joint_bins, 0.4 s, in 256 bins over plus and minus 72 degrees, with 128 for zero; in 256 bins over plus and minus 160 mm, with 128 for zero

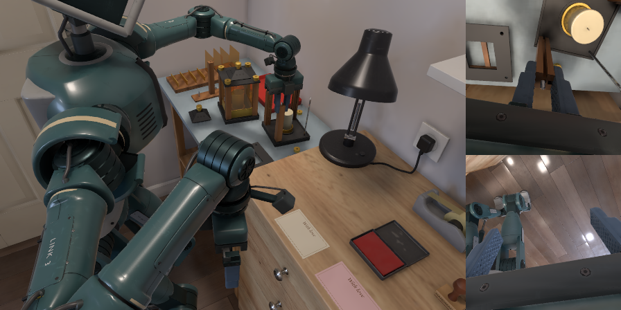R joints 105 92 -80 135 -72 108 -134, 269 -349 1075, 0 0 -100, 0 -100 0, 110. L joints 84 46 -88 88 86 -87 142, 515 255 935, 0 0 -100, 98 18 0, 19. Torso joints 407. Base. Camera 236 -692 1597, 9 74 -67, 99 -13 0

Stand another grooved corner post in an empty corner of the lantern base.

128 128 128 128 128 128 128 255 128 127 128 128 128 128 129 22 128 128 128 128
